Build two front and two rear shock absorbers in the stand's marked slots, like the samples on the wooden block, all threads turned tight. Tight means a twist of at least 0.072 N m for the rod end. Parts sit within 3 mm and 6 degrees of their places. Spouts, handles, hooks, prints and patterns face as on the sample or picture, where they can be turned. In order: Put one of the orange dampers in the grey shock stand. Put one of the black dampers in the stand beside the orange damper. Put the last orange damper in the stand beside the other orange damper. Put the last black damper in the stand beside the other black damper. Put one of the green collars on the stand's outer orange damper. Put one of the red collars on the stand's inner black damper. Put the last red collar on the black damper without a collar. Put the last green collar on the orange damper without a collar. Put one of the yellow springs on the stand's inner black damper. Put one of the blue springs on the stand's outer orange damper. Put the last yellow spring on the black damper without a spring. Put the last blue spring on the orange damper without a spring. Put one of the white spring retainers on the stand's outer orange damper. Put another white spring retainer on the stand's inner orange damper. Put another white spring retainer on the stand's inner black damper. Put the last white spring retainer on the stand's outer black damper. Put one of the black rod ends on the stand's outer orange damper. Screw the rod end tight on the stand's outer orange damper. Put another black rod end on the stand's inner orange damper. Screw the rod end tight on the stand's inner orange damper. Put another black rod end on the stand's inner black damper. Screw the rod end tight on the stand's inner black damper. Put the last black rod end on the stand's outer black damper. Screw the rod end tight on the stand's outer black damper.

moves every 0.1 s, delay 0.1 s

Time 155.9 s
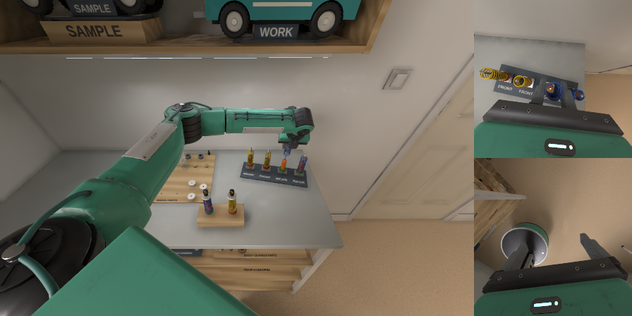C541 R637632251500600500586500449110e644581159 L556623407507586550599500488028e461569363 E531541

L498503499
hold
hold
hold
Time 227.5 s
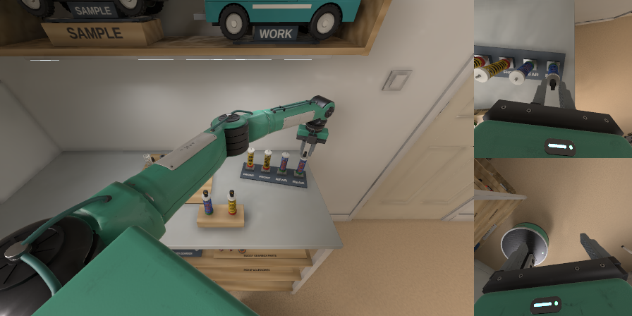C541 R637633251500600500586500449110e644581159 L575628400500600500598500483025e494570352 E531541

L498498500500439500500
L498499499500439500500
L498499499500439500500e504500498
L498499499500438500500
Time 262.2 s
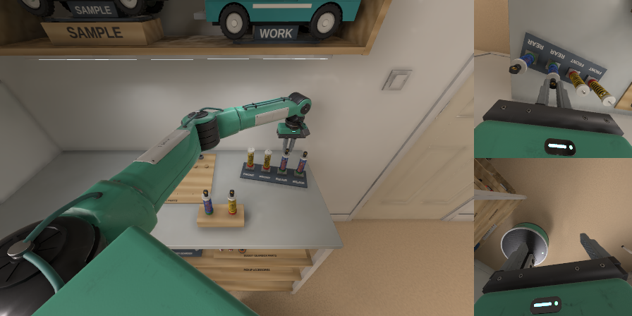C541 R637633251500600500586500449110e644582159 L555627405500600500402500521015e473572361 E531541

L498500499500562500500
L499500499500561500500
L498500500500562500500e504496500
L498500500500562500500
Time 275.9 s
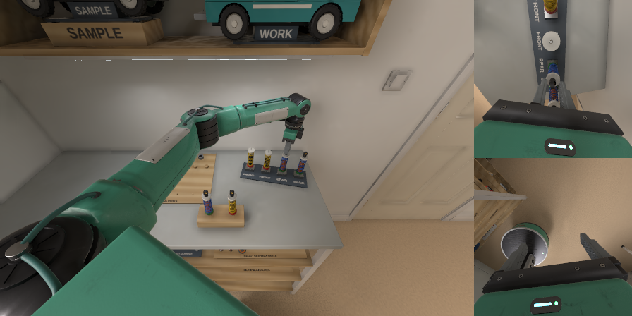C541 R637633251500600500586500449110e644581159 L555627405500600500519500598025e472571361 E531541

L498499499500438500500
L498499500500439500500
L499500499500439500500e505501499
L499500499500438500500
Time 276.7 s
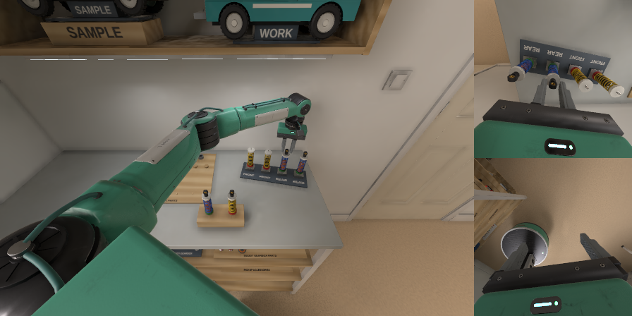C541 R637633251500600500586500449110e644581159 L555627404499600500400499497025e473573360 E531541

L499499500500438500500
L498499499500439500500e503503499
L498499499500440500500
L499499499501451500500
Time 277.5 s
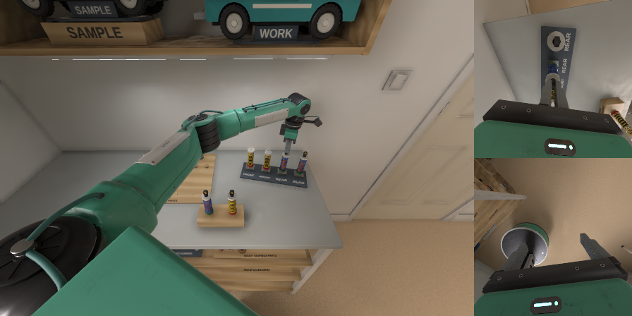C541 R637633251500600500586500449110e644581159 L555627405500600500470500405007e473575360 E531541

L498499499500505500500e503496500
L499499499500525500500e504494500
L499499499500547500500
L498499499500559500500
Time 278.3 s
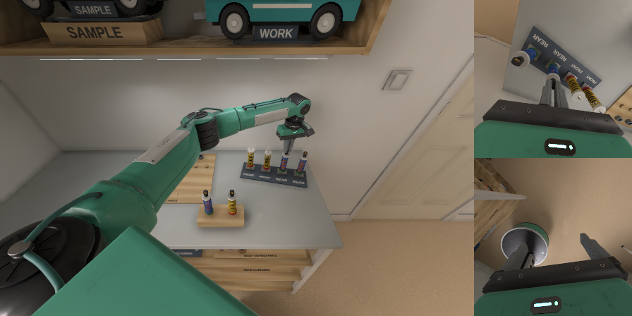C541 R637633251500600500586500449110e644581159 L555627405500600500400500499007e472572360 E531541

L498499499500561500500
L498499500500562500500e506496500
L499499500500562500500
L499499499500562500500
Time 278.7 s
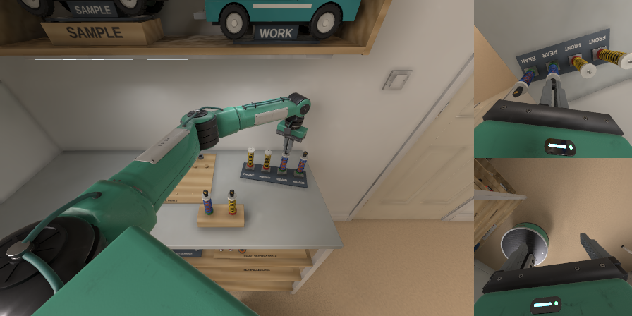C541 R637633251500600500586500449110e644581159 L555627405500600500436500577007e472571361 E531541

L498500499500562500500e503498499
L498500500500562500500
L498500500500562500500
L498500499501562500500
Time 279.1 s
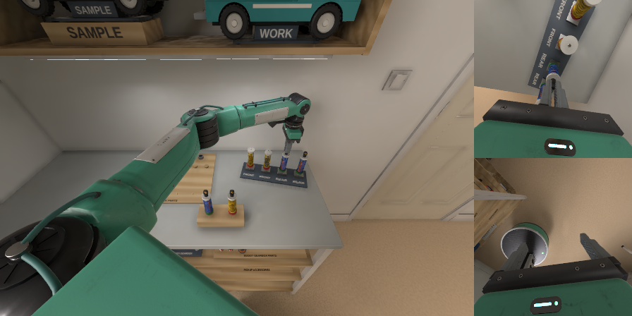C541 R637633251500600500586500449110e644581159 L555627405500600499521501598007e473571361 E531541

L498500499501562500500e502497500
L498500500500561500500
L499499500500562500500
L499499500500562500500e502498498
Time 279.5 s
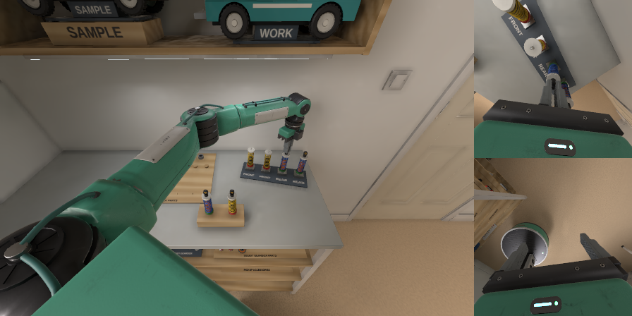C541 R637633251500600500586500449110e644581159 L555627405500600500590500544007e472570361 E531541

L499500500501559500500
L498500500500549499500
L498499500500536499500
L499499500500521499500
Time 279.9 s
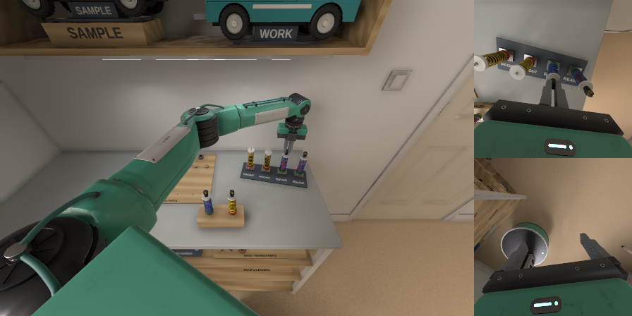C541 R637633251500600500586500449110e644582159 L555627405500600500597500475007e472570361 E531541

L499499499501509500518
hold
hold
L498499500
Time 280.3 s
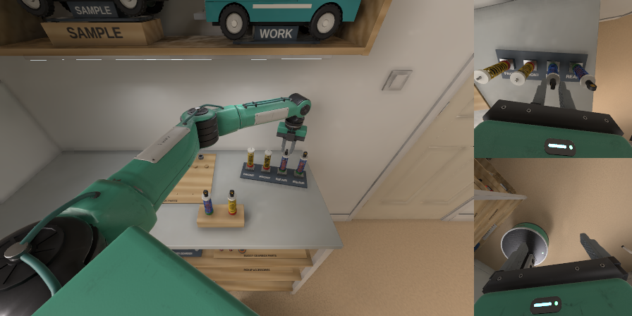C541 R637633251500600500586500449110e644581159 L555627404500600500595500467025e472570361 E531541

hold
hold
hold
L499499499500475500500e503497499
L499499499500450500500
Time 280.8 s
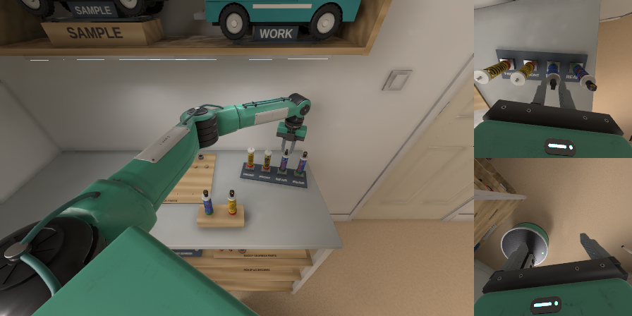C541 R637633251500600500586500449110e644581159 L555627404500600500598500480025e472569361 E531541

L499499500500440500500
L499500499500439500500
L498499499500438500500e503502499
L498499499500438500500
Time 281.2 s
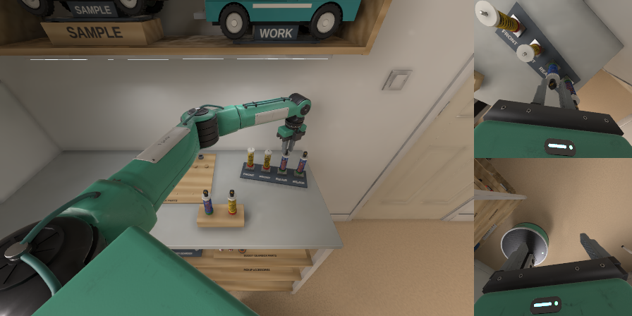C541 R637633251500600500586500449110e644581159 L555627404500600500578500563025e472570361 E531541

L498499500500438500500
L499499500500439500500e505500499
L499499500500438500500
L498499499500438500500
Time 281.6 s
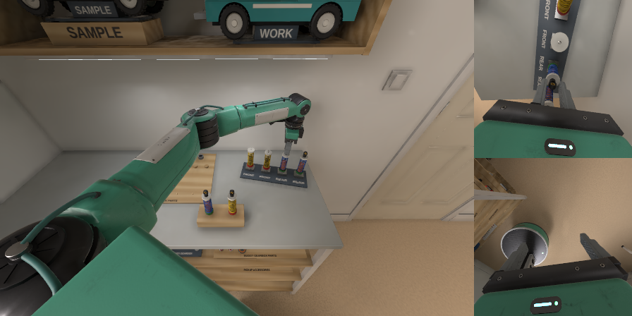C541 R637633251500600500586500449110e644581159 L555627405500600500499500600025e472570361 E531541

L498499499500439500500
L498499499500438500500e503501499
L499499499500438500500
L499499500500438500500
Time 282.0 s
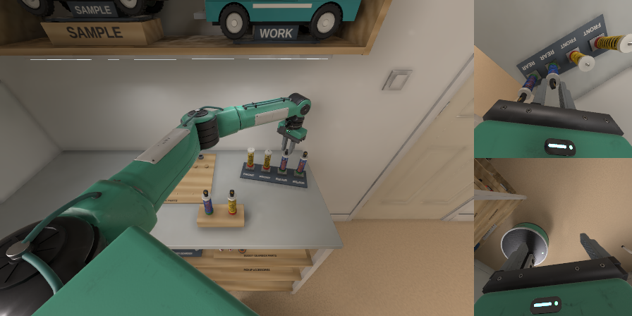C541 R637633251500600500586500449110e644581159 L555627404500600500421500561025e472572360 E531541

L499500499500438500500e505503499
L498500499500438500500
L498498500500439500500
L498499500500438500500e504502499
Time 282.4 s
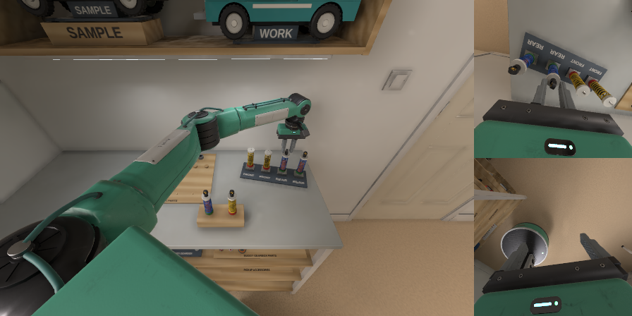C541 R637633251500600500586500449110e644581159 L555627405500600500403500477025e473573360 E531541

L499499499500438500500
L499499499501441500500
L498499499500452500500
L498499499500466500500e502500499
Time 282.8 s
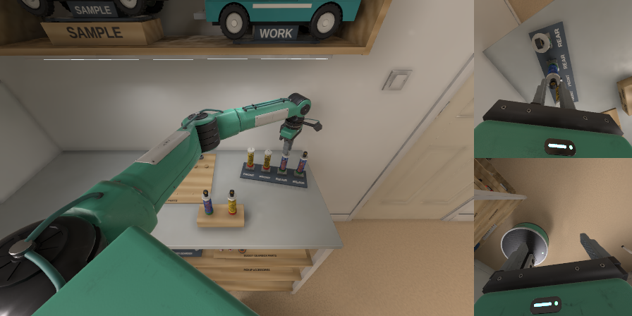C541 R637633251500600500586500449110e644581159 L555627404500600500451500413025e473574360 E531541

L498499500500481500500
L499499500500492500475
hold
hold
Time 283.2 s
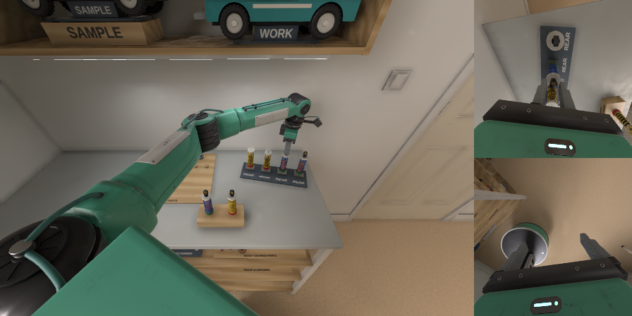C541 R637633251500600500586500449110e644581159 L555627405500600500467499406015e473574360 E531541

hold
L498499499500504499500
L498499499500524499500
L499499499500547500500
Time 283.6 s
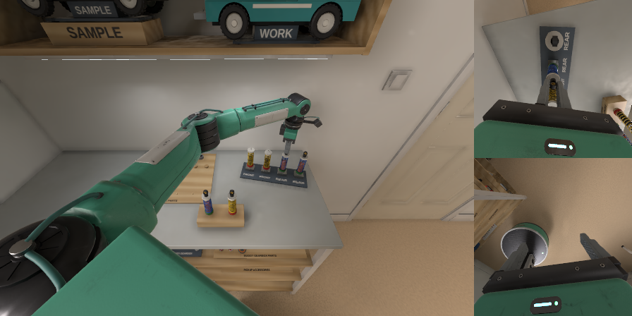C541 R637633251500600500586500449110e644581159 L555627404500600500454500411015e472574360 E531541

L499499499500560500500e504497499
L499499499500562500500
L498499500500561500500
L498499500500561500500e504496500
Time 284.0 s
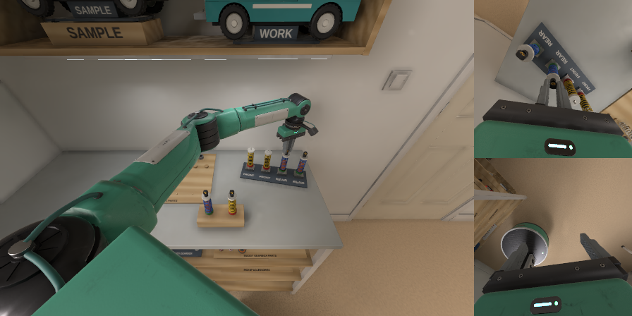C541 R637633251500600500586500449110e644581159 L555627404500600500402500478015e473573360 E531541

L498499500500562500500
L498499499500562500500
L498499499500561500500
L498499500500562500500e503497499
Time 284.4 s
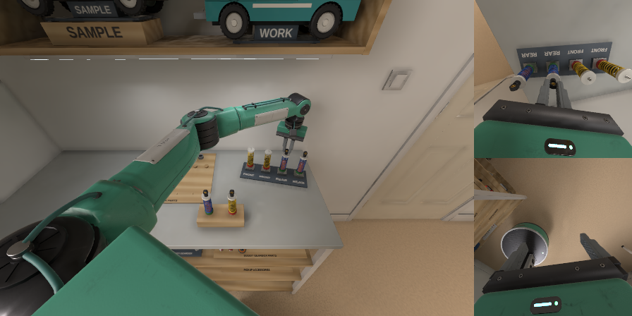C541 R637633251500600500586500449110e644581159 L555627404500600500422500563015e472572361 E531541

L498499500500562500500
L499499500500562500500
L499499499500562500500e504496499
L498499499501561500500
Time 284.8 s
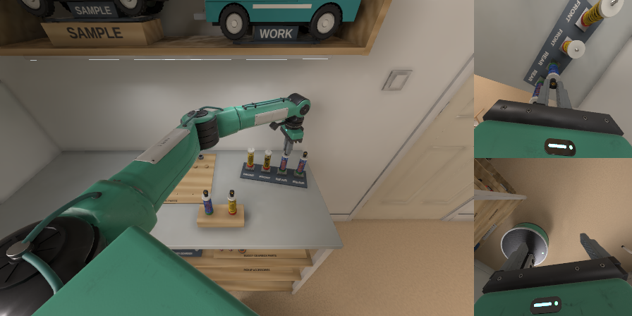C541 R637633251500600500586500449110e644581159 L555627404500600500501500600015e472571361 E531541

L498499500501561500500
L498499500500562500500
L499499500500562500500e505498499
L499499499501561500500
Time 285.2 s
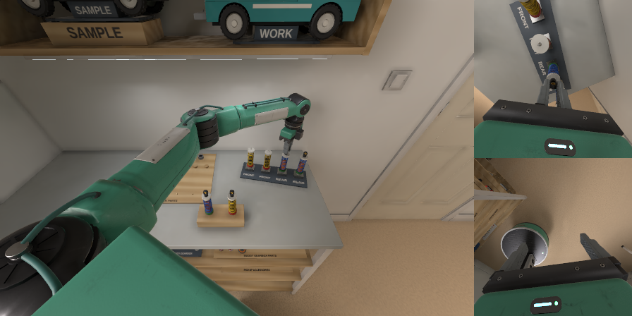C541 R637633251500600500586500449110e644581159 L555627405500600499578500562015e472570361 E531541

L498499499501562500500
L498499500500560500500e503499499
L498499500500548500500
L499499500500533500500
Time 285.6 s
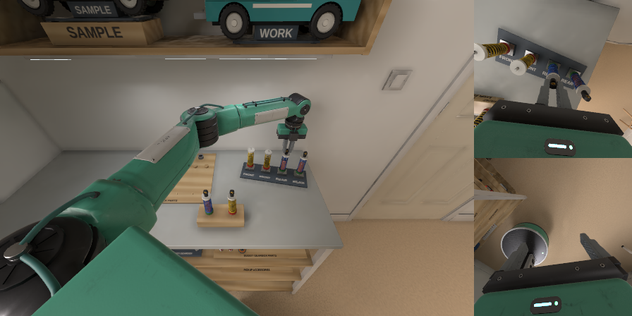C541 R637633251500600500586500449110e644581159 L555627405500600500599500485015e472569361 E531541

L499499499500517500500
hold
hold
hold
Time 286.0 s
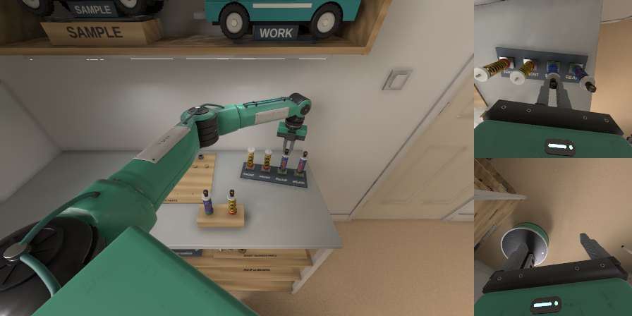C541 R637633251500600500586500449110e644581159 L555627404500600500596500471015e472569361 E531541

L498499500500497499500
L498499500500493499500
L498499500500493500500
L499499499500496500510
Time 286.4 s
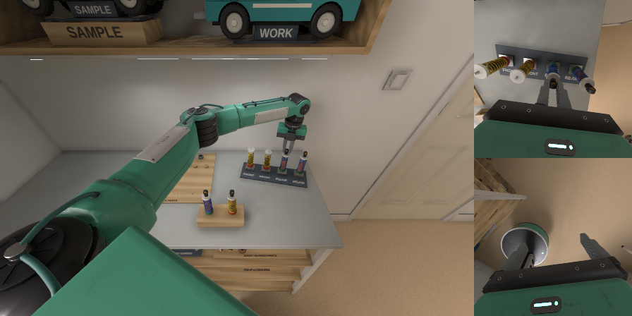C541 R637633251500600500586500449110e644581159 L555627405500600500597500478015e472570361 E531541

hold
hold
hold
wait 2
L498492500
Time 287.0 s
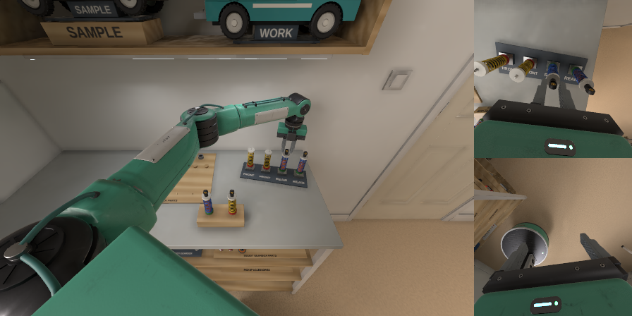C541 R637633251500600500586500449110e644581159 L555627404500600500598500479025e472570361 E531541

L497484500500499500500
L490481500500494500500
L480485501500487500500e483492504
L465492505500477500500e469494506
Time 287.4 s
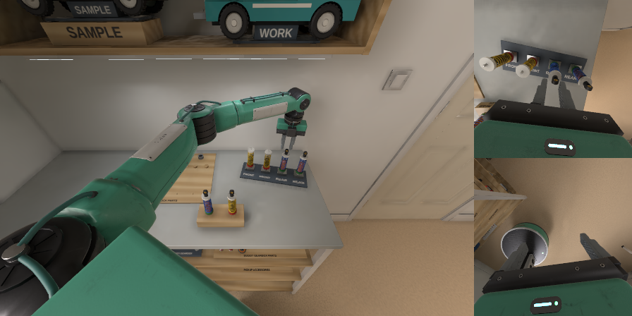C541 R637633251500600500586500449110e644581159 L551621405500600500599500488025e468567362 E531541

L453499507500468500500
L444504508500461500500
L440505508500458500500
L439505508500457500500
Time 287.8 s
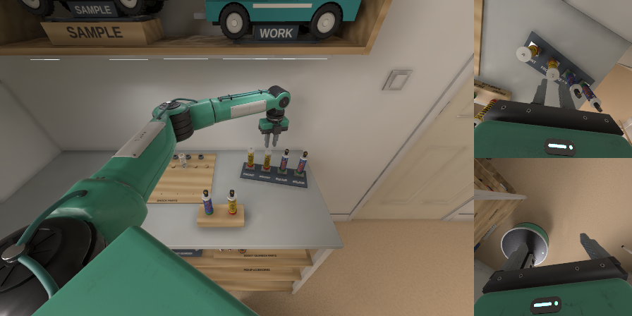C541 R637633251500600500586500449110e644581159 L530622408500600501592500540025e447568364 E531541

L439505508500457500500e452503497
L439505508499457500500e453501494
L439505508499457500500e455500492
L440506508500458501500
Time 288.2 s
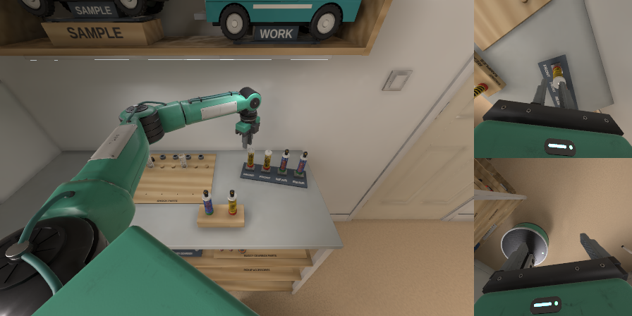C541 R638633251500600500586500449110e644582159 L505625412500600500551500586025e426569361 E531541

L439506508500458501500
L440507508500458500500
L439507508500457500500
L440508508500457500500
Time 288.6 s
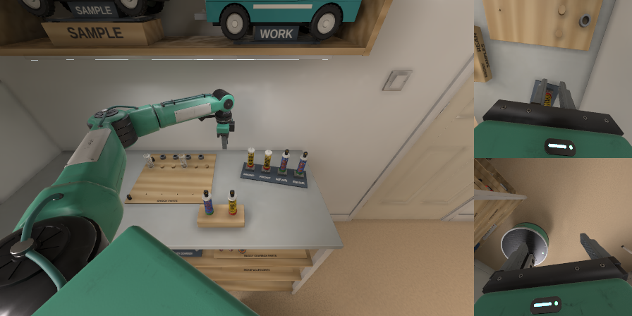C541 R638633251500600500586500449110e645582159 L480628415500600500491500600025e408570355 E531541

L440508508500457500497e468497485
L440510508500457500500
L440510508500457500500
L440511508500458500500
